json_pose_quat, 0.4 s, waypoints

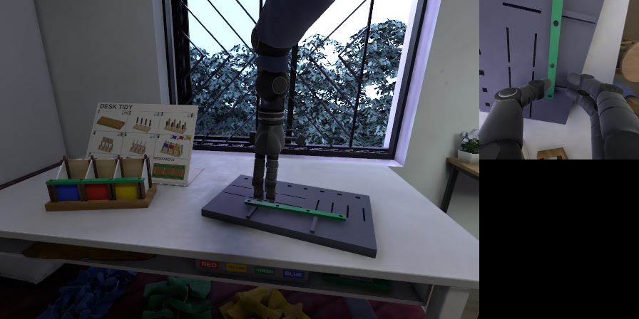R 732 -483 88, 2 0 -100, -100 -9 -2, 27, tips 0 -25 177, 15 24 178, -15 24 178. Base. Camera 147 -626 367, 89 34 -31, 36 -93 1
{"arm": {"position": [0.732, -0.483, 0.088], "rotation": [0.009, -0.737, 0.676, -0.008], "gripper": 0.027, "thumb": [0.000, -0.025, 0.177], "index": [0.015, 0.024, 0.178], "middle": [-0.015, 0.024, 0.178]}, "base": [0.000, 0.000, 0.000]}

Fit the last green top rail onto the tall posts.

{"arm": {"position": [0.752, -0.544, 0.073], "rotation": [0.001, -0.721, 0.692, -0.007], "thumb": [0.000, -0.027, 0.177]}}
